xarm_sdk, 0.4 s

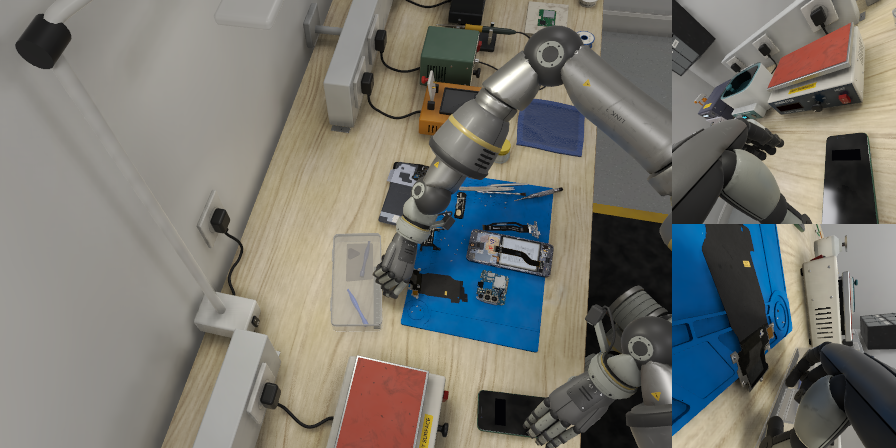R 684 -470 8, 51 -30 -81, 53 85 3, 21, tips 14 16 90, 14 62 92, 5 37 62, -8 34 56, -18 33 50. L 607 -95 122, 0 0 -100, -100 0 0, 81, tips 13 10 103, 18 -89 104, 3 -89 105, -11 -90 102, -24 -88 86. Camera 936 -30 1071, -19 -48 -85, -86 50 -9
right.set_servo_cartesian([683.7, -469.9, 7.9, 178.2, 36.0, 146.8])
right.set_gripper_position(224)
right.move_thumb(13.7, 15.5, 90.1)
right.move_index(13.9, 61.9, 91.6)
right.move_middle(5.3, 36.7, 62.2)
right.move_ring(-8.4, 33.5, 55.6)
right.move_little(-18.2, 32.9, 50.2)
left.set_servo_cartesian([606.9, -95.4, 122.0, -179.9, -0.1, -89.9])
left.set_gripper_position(850)
left.move_thumb(12.6, 10.3, 103.3)
left.move_index(17.7, -89.0, 104.3)
left.move_middle(3.4, -89.5, 105.3)
left.move_ring(-10.6, -90.1, 102.1)
left.move_little(-23.6, -87.9, 85.7)

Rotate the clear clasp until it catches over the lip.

right.set_servo_cartesian([683.8, -470.0, 7.9, 178.2, 36.0, 146.7])
right.set_gripper_position(167)
right.move_thumb(13.7, 17.7, 90.1)
right.move_index(14.1, 55.6, 91.6)
right.move_middle(4.5, 36.7, 62.3)
right.move_ring(-8.5, 33.9, 55.8)
right.move_little(-18.1, 32.9, 50.4)
left.set_servo_cartesian([607.0, -95.3, 121.9, -179.9, -0.1, -89.9])
